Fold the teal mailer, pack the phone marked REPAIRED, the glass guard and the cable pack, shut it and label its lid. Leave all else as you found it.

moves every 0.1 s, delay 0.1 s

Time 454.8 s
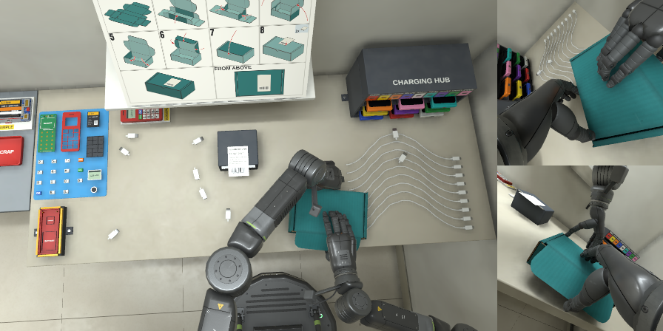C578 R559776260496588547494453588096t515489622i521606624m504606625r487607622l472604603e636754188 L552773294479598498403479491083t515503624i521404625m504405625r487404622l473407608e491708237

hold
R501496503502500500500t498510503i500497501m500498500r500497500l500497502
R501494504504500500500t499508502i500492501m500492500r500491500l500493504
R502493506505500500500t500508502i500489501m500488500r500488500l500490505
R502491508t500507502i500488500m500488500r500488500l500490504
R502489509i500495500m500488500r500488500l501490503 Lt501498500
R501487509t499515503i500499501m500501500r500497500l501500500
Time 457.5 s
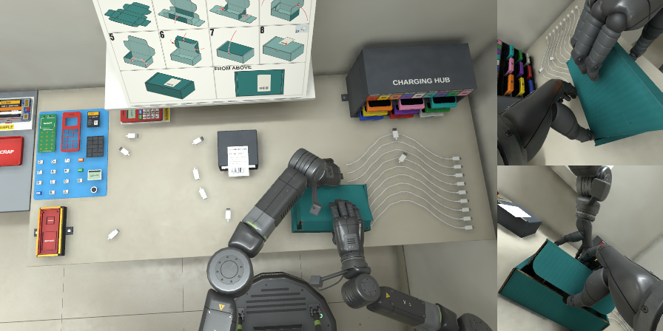C578 R561764272495585553493447585065t512499624i521578625m505579624r488580622l472582609e637750195 L551773296478598499403478489084t514502624i517403625m504404625r487404622l473406607e492708237

R501497501504498500500t500499500i500501500m500501500r500501500l500501500 Lt508496501
R501495499504497500500t499500500i500502500m500502500r500502500l500502500 Li512505500
R501493496504497500500t497503500i500503499m500503500r500503500l500503500
R501493495503497500500t497504501i500504500m500504500r500504500l501501500 Lt502494500
R501494496503498500500t498501501i500513501m500513501r500513500l500511497 Lt500494500i506503500
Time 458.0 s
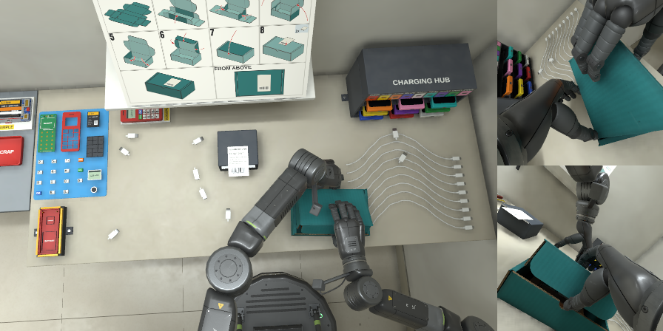C578 R561764270493583555491445583076t515490623i521580624m504581624r487583622l472585609e639749193 L552773295478598498403478490083t521503625i526406625m504404625r487404622l473406607e491708237

Ri500514501m500514501r500513500l500511497 Lt498495500
Rt500504502l500510497 Lt495501500i502501501
Rt501506502i500505500l500504499 L499501497500502500500t495504500i501500501
Rt502507502 Li500499501
Rt502507502 Li499499500
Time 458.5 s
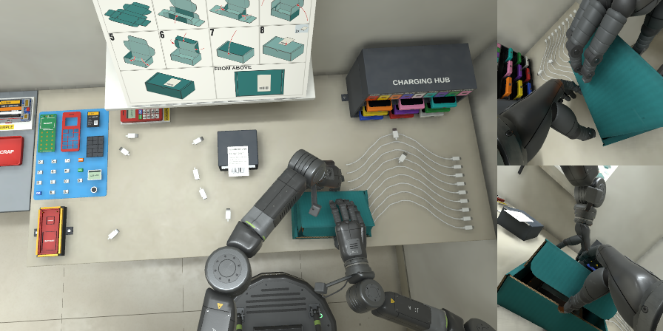C578 R561763270492582556490443582093t514488623i521595626m504595625r487596622l472597606e640748192 L552773295480598498403480491080t516501625i528407626m504404625r487404622l473406607e491708237

Rt502508502 Lt499501500i499499500
Rt502508502 Li499499500
Rt502509502 Li499499500
Li499499499
Rt501509502 Li498499499
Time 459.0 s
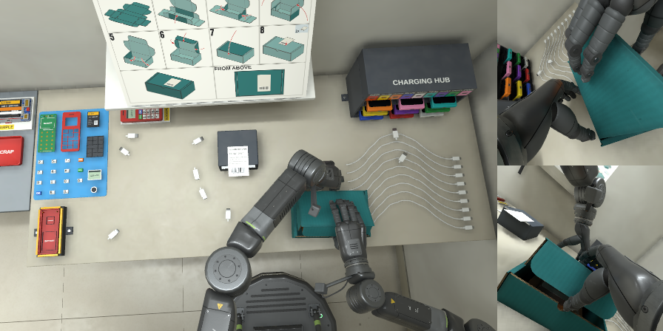C578 R561763269492582556490443582091t515490623i522596626m504595625r487596622l472596607e640748192 L552773294480598498402479492083t515502625i524405626m504404625r487404622l473406607e491709237

Ri499499499m500497500r500498500l500498501 L499500497500500500500i498499499
Rt499504501i499493499m500495500r500495500l500496502 L499497497500497500500i498498499
Rt499503501i500496500m500495500l500496502 L498495496500494500500
Ri500494500m500495500r500495500l500496502 L498492495500492500500e485492504
Rt500504501m500499500r500494500l500495501 L497493495500491500500i500499500
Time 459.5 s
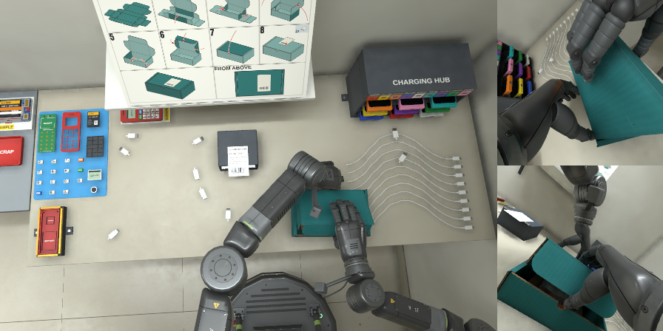C578 R561763270492582556490443582084t515492624i521591625m504591625r487592622l472592608e640748192 L552773294479598497403479487083t514502625i521404625m504404625r487404622l473405607e489708237

R499498501t500515502i500492500m500498500r500494500l500496501 L498497494500493500500
R500499502501499500500t500528502i500488500m500496500 L498503494
R500499503502499500500t501538500i500484499m500492499l500499500 L499505494i501501501
R500499503 Lt505500500
R500499503502499500500t501523496i500485498m500491499r500496500l500496500 Li502501501
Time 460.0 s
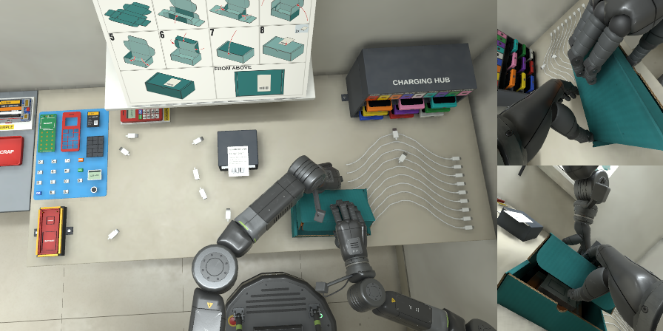C578 R562763271492581558489442580051t515515626i521580625m504584625r488585622l473587609e641748192 L551772292479598496405479479085t511504624i519403625m504404625r487404622l473405607e484706238

R500500503t501512496i499481498m500487499r500491500l500491500 Lt507497500
R500501503t501503498i499484499m500490500r500486500l500486500
R500502502500500499500t500498499i499488499m500494500r500486500l500487500 Lt508496501i502502500
Rt500498500i500491500m500497501 Lt509496501i502502500
Ri500494500m500499501r500499500
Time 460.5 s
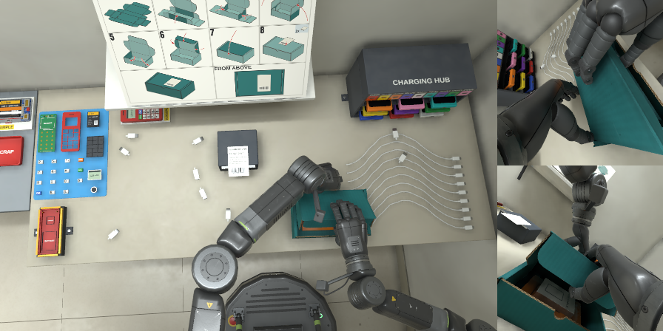C578 R562762272491579560488439578044t515516624i521575625m504575624r487572622l472572609e641748191 L551772292479598496405478479085t512504623i521403625m504404625r487404622l473405607e484706238

Rt500501500m500500501 Lt509495501i502502500
Rt499502500i500496499 Li502503500
R500501499499500500500t499501500 Lt509494502
Rm500499499
Rt500501500i500497500r500499499 Lt508493502i501502501
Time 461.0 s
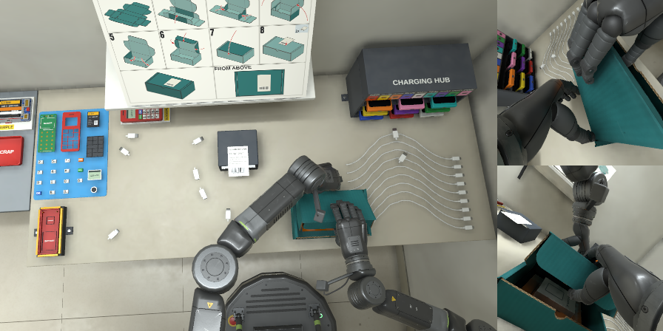C578 R562762272491580560488439579048t515512624i521574625m504575626r487572622l472570610e641748191 L551772292479598496405478480085t515505624i522404625m504404625r487404622l473405607e484706238

R500501499498498500500i500498500m500499500r500499500
R502501498497494499500t500501500i499500500m500500501r500500501 Lt508492501
R503500496496493499500t500501500i500501500m500501501r500501500l500501500 Li500502501
R502499494495495499500t499499500i500501500m500502500r500502500l500502500 Lt507492501
R500499492494498499500t499499500i500501500m500503500r500503500l500503500 Lt505491501
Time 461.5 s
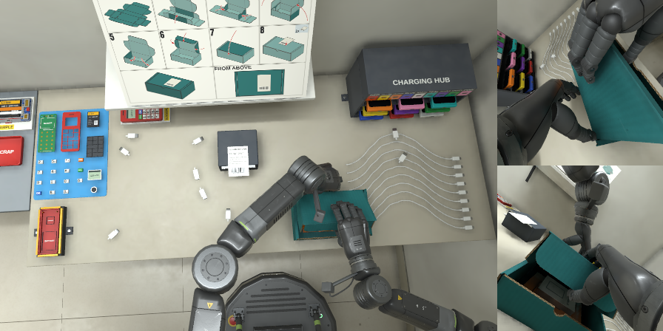C578 R563763271488582556483443580052t517510624i521577626m504576626r487573622l472570610e644745191 L551772292478598496405478480085t517504624i522405626m504404625r487404622l473405607e484706238

R499498491494499498500t499498500i500501500m500503500r500503500l500504500
R498497490495500498500t498495500i500509499m500510499r500511499l500512500 Li500500499
R498495490495500499500t499489500i501515499m500517499r500520499l501517499 Lt502494500i499498499
R497494489495500499500t499485500i500519499m500521499r500521499l500519497 Lt501496500
R498493490495500499500t500483498i500516500r500517500l500516496e502493507 Lt500497501
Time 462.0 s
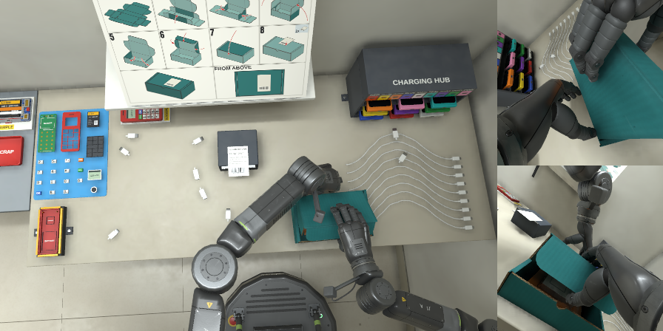C578 R563762267489587548481450585076t515499624i521590625m504591625r487590622l473586609e645743192 L551773291479598495404478480079t519499625i521405625m504404625r487404622l473405607e484707238

R499493490495500499500t500487496i500508500m500507500e502493507 Lt500498501
R499492491495500499500l500505498 Lt499498501
R499493492495500499500t500501500l500504498 Lt499499500
R498495494t500506503 Lt499500500
Rt500508503 Lt499501499
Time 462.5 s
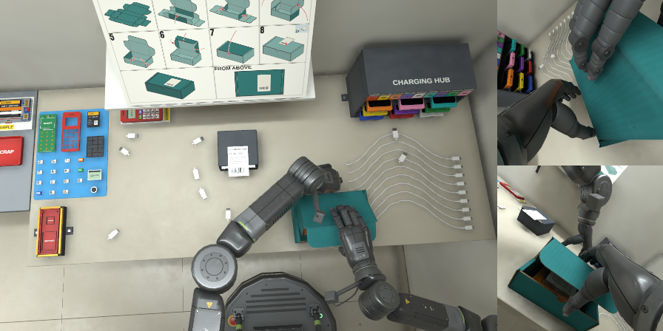C578 R563760263491591541480458589096t515485621i521601625m504601625r487602622l472600605e646740195 L551773291479598495404479480079t517498625i521404625m504404625r487404622l473405607e483707238

Rt500506502 Lt499502499
Lt499503499
Lt499503500
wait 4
R499492495498500499500t500506500i500494500m500495500r500496500l500498501
R499485492494500498500t500511500i500488500m500489500r500490500l500494503
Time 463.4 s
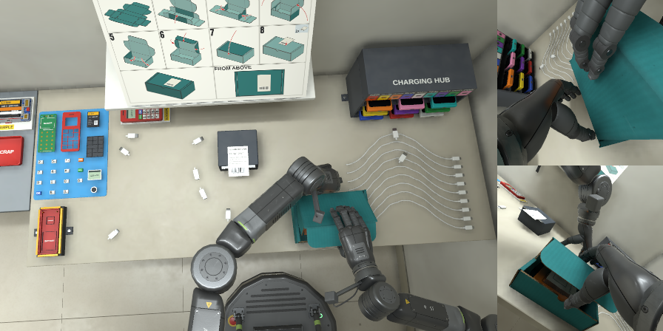C578 R562759262491591541480458589094t515492624i521601625m504601625r487602622l472601604e646740196 L551773291480598495404479480083t515502625i521404625m504404625r487404622l473405607e483707238

R499477493490500498500t500512500i500487500m500488500r500489500l500493503
R498475498486500497500t500511500i500488500m500488500r500489500l500492503
R498473505483500496500t500504500i500497500m500499500r500492500l500491503
R498474510481500495500t501515500i500493500m500497500r500492500l500491502
R498477514480500495500t501527497i500486499m500493499r500493500l500491501
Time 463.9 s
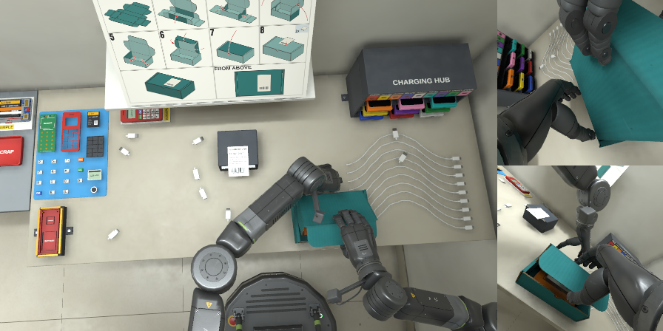C578 R562751260494597525479475595065t515506624i521585625m504587625r487588622l472591608e642736206 L551773291480598495404479480083t515502625i521404625m504404625r487404622l473405607e483707238

R498482516479500496500t502534494i500482498m500489499
R498489517481500496500t501523496i499485499m500493499l500498500
R498496517483499497500t501516498i499486499m500494500r500494500l500496500
R499504514486499497500t501506499i500493500m500497500l500495500 Li501500500
R500508511488500497500t500501500i500498500m500501501
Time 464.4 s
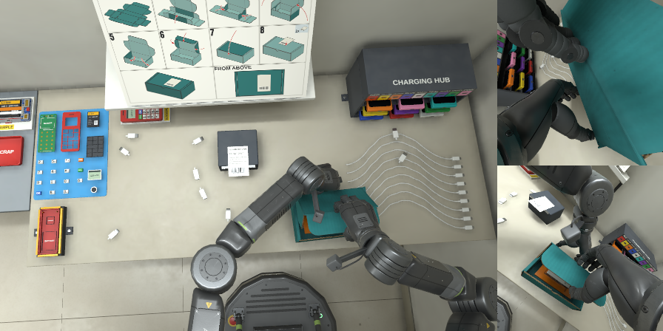C578 R562743267501600494478506597050t515515624i521580625m504581625r487580622l472582609e632729221 L551773292479598496404479479083t513502625i520404625m504404625r487404622l473405607e483707238

R500510506492501497500t500503500 Lt503501499i502501500
Rt499506500i500502500
Rt498507500 Li502501500
Rt498510499
R500502499500500500500t498512499i500498500m500499499 Lt502501501i502500501
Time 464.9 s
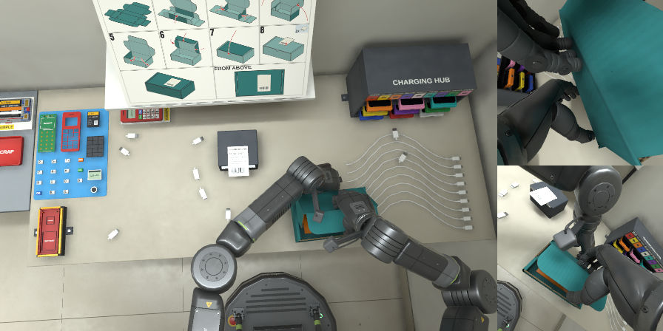C578 R562744269504598483479517596060t516506625i521580625m504581626r487576622l472577609e629728225 L551773292480598495404479479083t514502624i521405625m504404625r487404622l473405607e483707238

Rt498513499 Lt502500501
R500503497502499500500t499508500i500499500m500499500
R499505491506498501500t500501500i500499500m500500501e511503490
R499508485510497502500t500498500i500501500m500501501r500501500l500501500 Li501500500
R500511481511498502500t500497500m500502500r500501500l500502500
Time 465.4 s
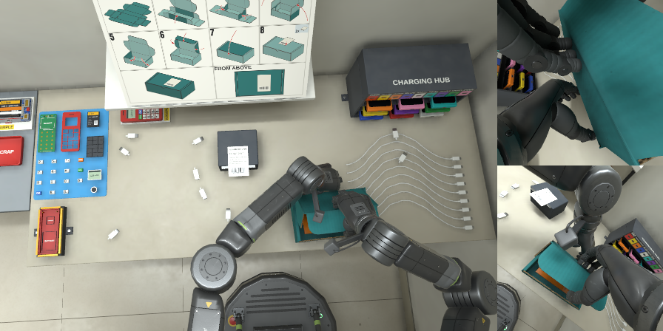C578 R562744269503599486477514596060t516507624i521582625m504582625r487577622l472577609e631728223 L551773292480598495404479479084t516503624i522404626m504404625r487404622l473405607e483707238

R501513480508499502500t500497500i500502500m500503500r500502500l500503500 Lt499500500i499500499
R501510484t500497500i500502500m500503500r500503500l500503500
R500507489499500500500t500496500i500507500m500507500r500508500l500508500
R500504494494500498500t499499500i500508500r500512500l501509500
R499503498491500498500t499502500i501507500
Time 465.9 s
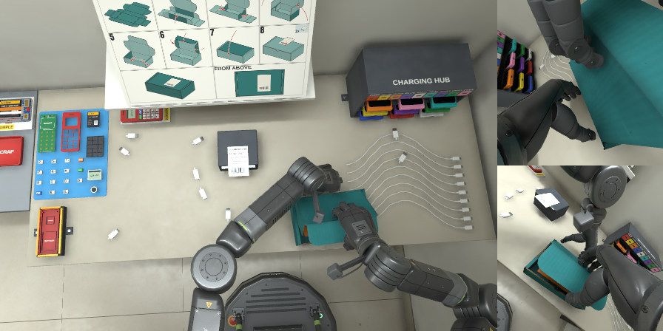C578 R563749262501600497475503597069t516502624i521586625m504586626r487581622l472582609e636732216 L551773291480598495404479480083t516503625i521404625m504404625r487404622l473405607e483707238

R498502501491500498500
R498502502493500498500i501501501m500499500l500503499
Ri500498501
R499500500
Ri499497500
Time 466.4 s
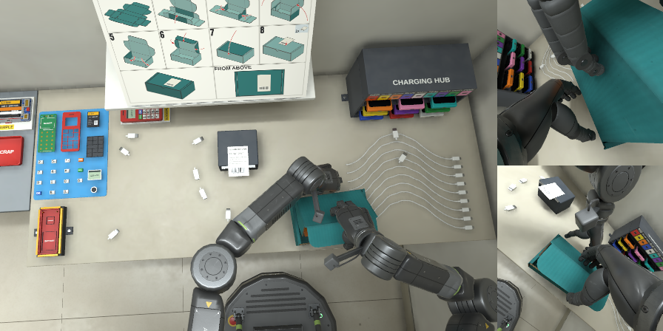C578 R562750262504599485476515596073t515504624i522593625m504590625r487590622l473591609e634731219 L551773291480598495404479480083t516503624i521404625m504404625r487404622l473405607e483707238

hold
R499499499499500500500t500503501i500501500r500499500l500498501
R500500502497499499500t500506500r500495500l500495501
R500500505494498498500
R500500508492497497500r500495500l500496500
R500499509491497497500i500498500m500498500r500498500l500499500
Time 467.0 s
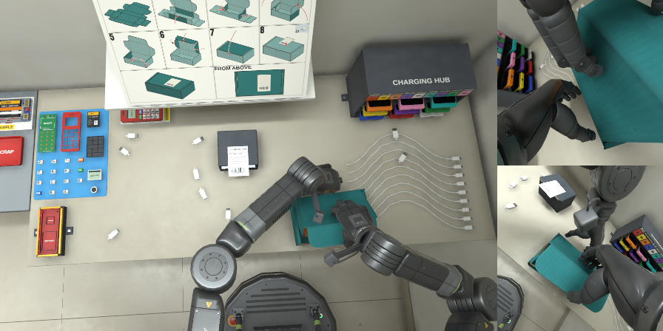C578 R563751263505598481475519595067t515509624i521592626m504590626r487587622l473587609e633731220 L551773291480598495404479480083t516503624i521404625m504404625r487404622l473405607e483707238

R500499509491496497500t500508500i500494500m500496499e493491511
R500500508491496498500t500501500i499500500m500499500r500499500l500499500e495488511
R500503505498498500500i500496500m500495500l500499500
R500507501507499503500i500496500
R500509497513500504500i500496500
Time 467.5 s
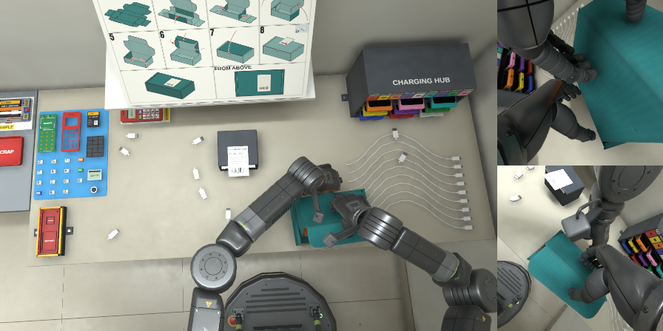C578 R563751267510595469471532590061t515512624i521590626m504587625r487584622l473585609e630727225 L551773291480598495404479480083t516503624i521404625m504404625r487404622l473405607e483707238

R500509496514500504500i500496500
R500509498512500503500t500509500i500498500m500498500r500496500l500497500
R499509500510500503500
R499509502508500503500t499501500i500499500m500501500r501500500l500501500
R499509503507500502500m500501500r500502500
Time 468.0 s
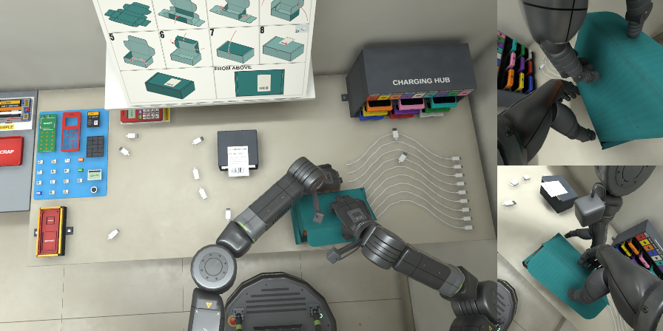C578 R563756267504599488469513594055t516513624i521584626m504582625r487581622l473583609e636731217 L551773291480598496404479480084t516503624i521404625m504404625r487404622l473405607e483707238

R499509503506500502500t499497500
R499509502506500502500
R499508501506500502500t498503500 Li500500501
R500507500505500501500t498505500
Rt498507500
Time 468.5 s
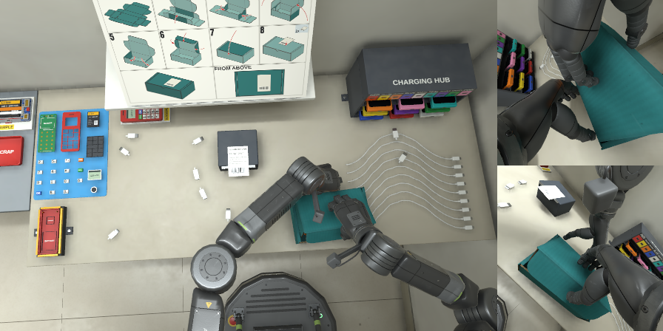C578 R563760268500600498469502595062t516505624i521583626m504583625r487583622l472586609e639734213 L551773291480598495404479479084t516503624i521404625m504404625r487404622l473405607e483707238

Rt498508500
R499500501501500500500t498509500 Li501501500
Rt498509500
Rt498510500
Rt499510500 Li502501500
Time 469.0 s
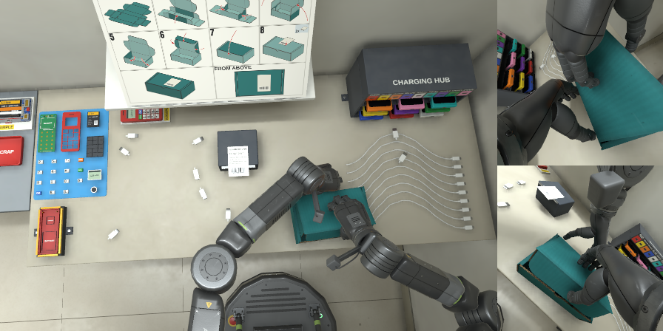C578 R563762269500600500469500595061t515507624i521583626m504583625r487583622l472586609e639734211 L551773292480598495404479479084t516503624i520404626m504404625r487404622l473405607e483707238

Rt499510500
Rt499510500
Li502501500
hold
Rt499509499
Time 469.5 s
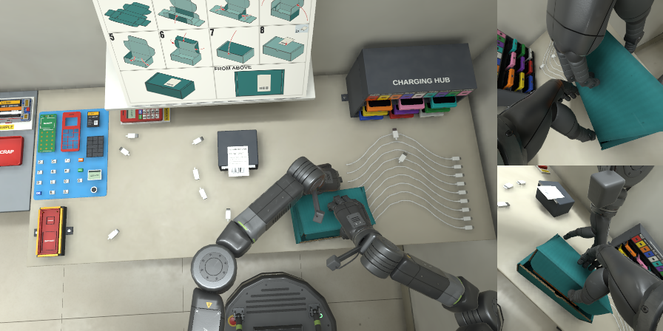C578 R563762269500600500469500595058t515510625i521583626m504583625r487583622l472586609e639734211 L551773292480598495404479479084t516503624i521404625m504404625r487404622l473405607e483707238

hold
R499500502
R499501504
R499503504502499501500
R500504502504499501500
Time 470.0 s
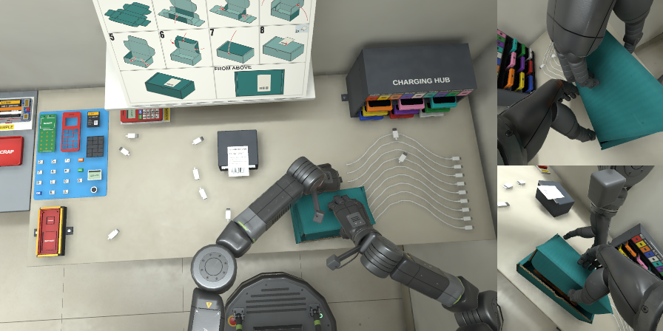C578 R563762269500600500469500595057t515511624i521583626m504583625r487583622l472586609e639735211 L551773292480598495404479479084t516503624i521404625m504404625r487404622l473405607e483707238

R500505499506500502500t500509500
R500505497507500502500
R500505496508500502500 Li502501501
R501505495509500503500
R501506494509500503500
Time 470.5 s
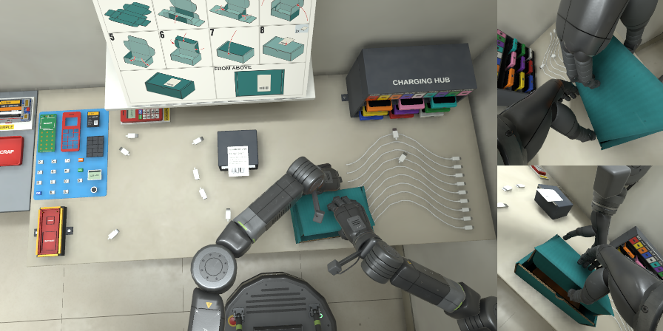C578 R563764269497600509468491594057t515511624i521583626m504583625r487583622l472586609e641736207 L551773292480598495404479479084t516503624i521404625m504404625r487404622l473405607e483707238

R501505494509500503500 Li503502500
R500504495507500502500
Rt499506500
Li502501500
Rt500505500i500498500
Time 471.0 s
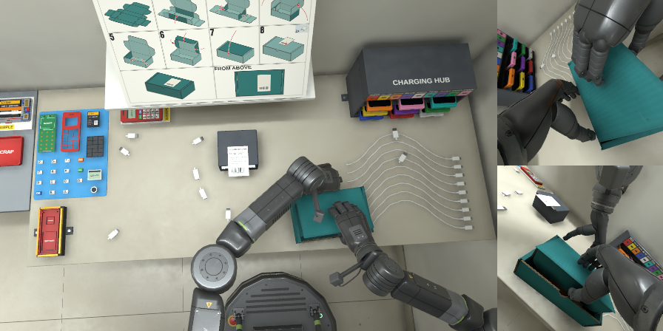C578 R563767267493598521469478592056t515513624i521584626m504584626r487583622l472586609e645738200 L551773292480598495404479479083t516503624i521404625m504404625r487404622l473405607e483707238

Rt500504499i500498499
R499499499t499500500i500502500m500502500r500504500l500503500
R500500495499500499500t500493500i500509499m500509499r500510500l501506499
R501501491t500490500i500513499m500511499r500510500l501506499
R503503488t500490500i500508500m500508500l500506498
R504503486499500500500
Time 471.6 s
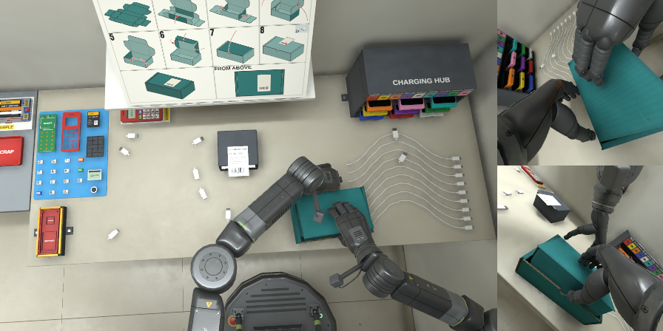C578 R564767266493598520469479593069t515507625i521591625m504591625r487591622l473591608e645738200 L551773292480598495404479479083t516503624i522405625m504404625r487404622l473405607e483707238

R503505486t500497500i500499501m500500501
R502508487498500499500 Li499500500
R501511489497500499500i500496501m500497500e503498496 Li498499500
R501511491496500499500m500496500
R501511493496500499500m500495500
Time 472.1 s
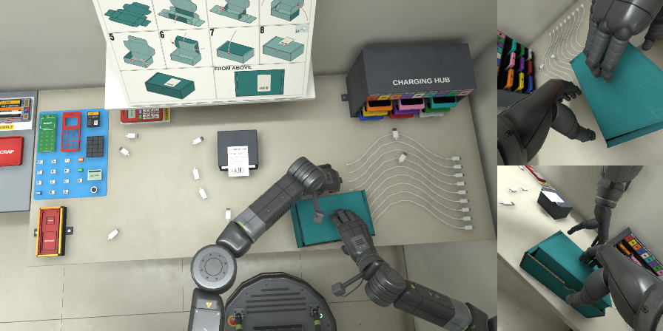C578 R565770260494598519469480593081t515500624i521595625m504597625r487593622l472595607e648738196 L551773291480598495404479480083t516503624i522405625m504404625r487404622l473405607e483707238

R501510494i500497500m500495500
R500507496498500499500m500494500
hold
Ri500501500m501493500
hold
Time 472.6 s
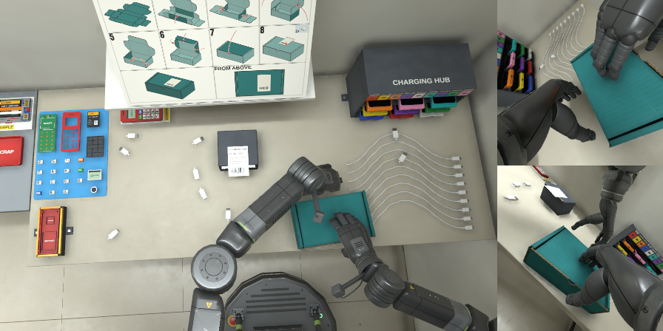C578 R566773258495598516468483593078t515500624i521592626m504595625r487593622l472595607e648738195 L551773291480598495404479480084t516503624i521404625m504404625r487404622l473405607e483707238

Rm501493501
Ri500501500m500493501
Lt499499500i500501500m500502500l500501501
Rm500492501 L499492501t499494500i500507500m500507500r500506500l500506502
L498482503t500488500i500512500m500512500r500511500l500511502
R499504498 L495474504t500489500i500512500m500512500r500511500l500510502
L490473503t500489500i500512500m500512500r500511500l500511500
R499504500498501499500m500492500 L482479499501497499500t500490500i500510500m500506500r500511500l500505500
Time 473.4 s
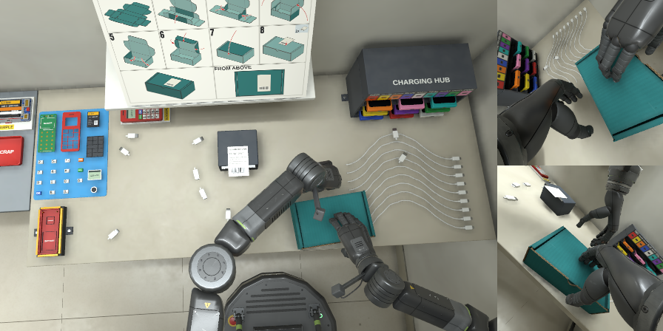C578 R566773259494598517468482593078t515500624i521593626m504594625r487593622l472595607e648738195 L550767293480598496404479480061t515492625i521416625m504417625r487414622l473416609e483705238

R498504502497502499500 L474487494501493497500t500491500i500505500m500505500r500505500l500504500
R497504506497504499500 L469493490502489496500t500497500i500504500m500504500r500505500l500502500
R497504509498505500500 L468496488502488495500t500497500e448494495
R497505511498505500500 L469496488502488495500t500497500i500503500m500501500
R498505513498505500500m500501502 L469496489502488495500t500500499i500501500
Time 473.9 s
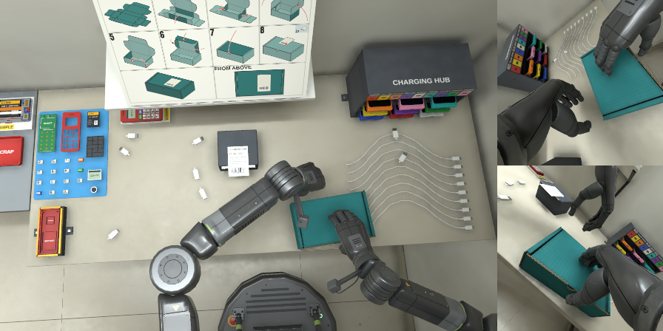C578 R565772261495598517473482595074t515500624i521593626m505585624r487593622l472595607e646739197 L538762289485599496407485466043t515483625i521425625m504425625r487424622l473422609e464701238

R499505513498505499500m499505503 L469496489502488495500t500499500m500501500
R499505511498504499500m499509503 L469496490502489495500i500499500m500501500
R499501508m499512503 L469496490502489495500
R500496504m499515503 L468496490502489495500
R500491502m499515502 L468497489502488495500e464495482
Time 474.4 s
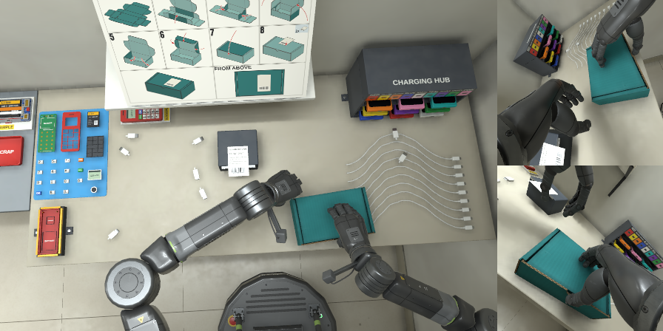C578 R564772266496599517478483596075t515500624i521593626m504586625r487593622l472595607e642741200 L524760284494600498414494448041t515481625i521425625m504425625r487424622l473422609e443700232

R500487501m499511500 L469496489502488495500
R499488500m500501499 L478496491501491497500
Rm501496499 L489498494
Rm501495499 L498499497
hold
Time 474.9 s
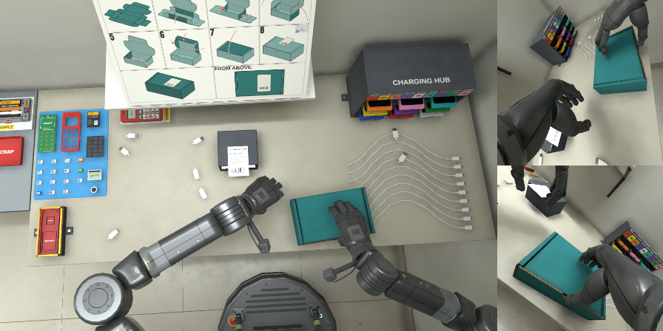C578 R564768266497599515478484596079t515500624i521593626m504595626r487593622l472595607e642740202 L514759281500600500422500437041t515481625i521425625m504425625r487424622l473422609e430698224

hold
hold
R499491499m500499500l500499500 L496499501505497498500t500498500i500501500m500501500r500502500l500501500
R501484499500499500500t500504500i500496500m500495500r500496500l500496502 L493500502509493496500t500496499i500502500l500502500
R506484502500493500500l500497501 L491501502512490494500t500492499i500505500m500502500
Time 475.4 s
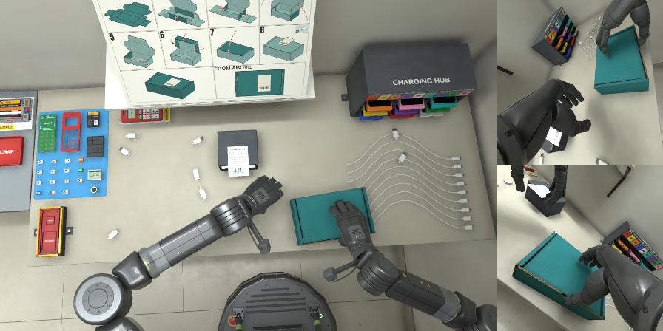C578 R564767266497599515478484596078t515500624i521593626m504593625r487593622l472594607e642740202 L513759281501600503424503435040t515481625i521425625m504426625r487425622l473423609e429698224

R512491504500486500500t500504500i500496500m500495500r500496500l500494502 L491501502513489493500t500498500i500501500m501500500
R517496507501482501500t500504500i500496500m500495500r500496500l500492501 L491502502515489493500t500502500m500501500
R519497507501481501500t500504500i500496500m500495500r500496500 L490503502516488493500
R518497507501481501500t500504500i500496500m500495500r500496500l500495500 L490503503516487493500
R517497507500480501500t500504500i500496500m500495500r500495500l500496500 L489504503517486492500
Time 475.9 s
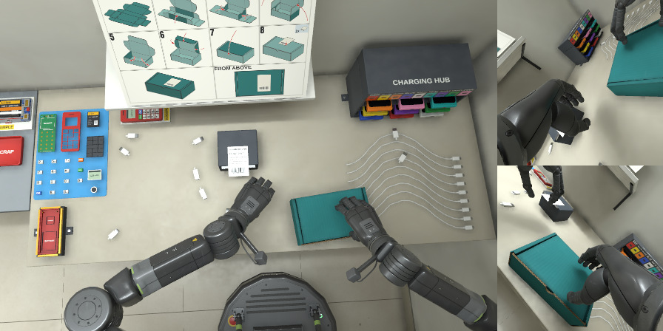C578 R570764269493599514455484588064t515506624i521586626m504585625r487587622l472584609e650731199 L509760284509596527438527426037t515479624i521427625m504427625r487426622l473424609e422707216

R517497507500480501500t500504500i500496500m500495500r500495500l500495500 L489505503518486492500
R518497507501480501500t500504500i500496500m500495500r500495500 L489506503518485492500
R518497507501481501500t500504500i500495500m500495500r500495500l500496500 L490506503518485492500
R518497507501481501500t500504500i500495500m500495500r500495500l500495500 L490507502519485492500
R517497508501481501500t500504500i500495500m500495500r500495500l500495500 L490508502519485492500e511542474
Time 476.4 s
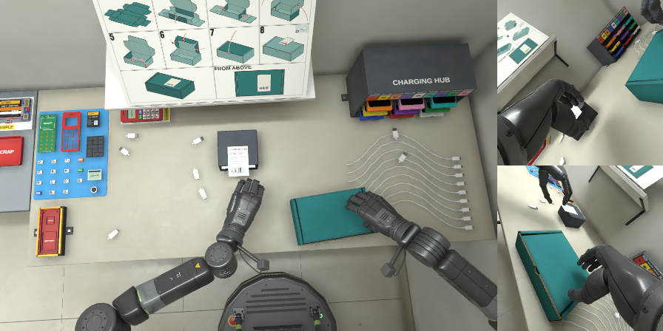C578 R579763273487598512430483569052t515512624i521580626m504578625r487579622l472578609e658721196 L504763286511583555462554425038t515480624i521427625m504427625r487426622l473424609e420727205

R516497507501480501500t500504500i500495500m500495500r500495500l500495500 L490509502519485492500e514539476
R516497508501480501500t500505500i500494500m500495500r500494500l500495500 L490509502518485492500
R517497508500480501500t500505500i500494500m500495500r500494500l500495500 L490510502518485492500
R516497507500480501500t500505500i500494500m500495500r500494500l500495500e494501511 L491509502517486492500
R516497507501480500500t500505500i500494500m500495500r500494500l500495500 L492509502517487493500
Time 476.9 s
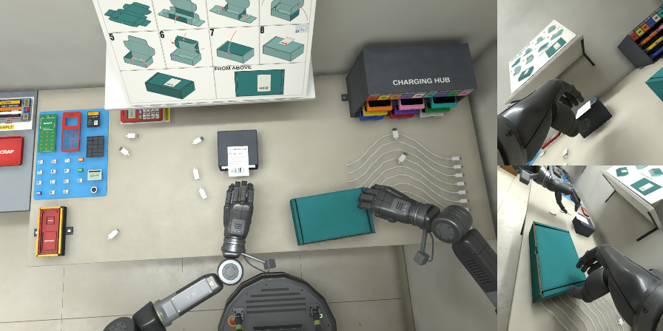C578 R588762277482598507411480541036t515519624i521570626m504569625r487570622l472569609e657719199 L499767288504560580490580441038t515480624i521427625m504427625r487426622l473424609e429748192

R516497507501480500500t500505500i500494500m500495500r500494500l500495500 L493507501514490495500
R515497507501481501500t500505500i500494500m500495500r500494500l500495500 L493506501511492496500
R510497505500487501500t500505500i500494500m500495500r500494500l500494500 L492505502
R504498502t500505500i500494500m500495500r500494500l500494500 L492504502
Rt500506500i500494500m500495500r500494500l501494500 L494502501500499500500
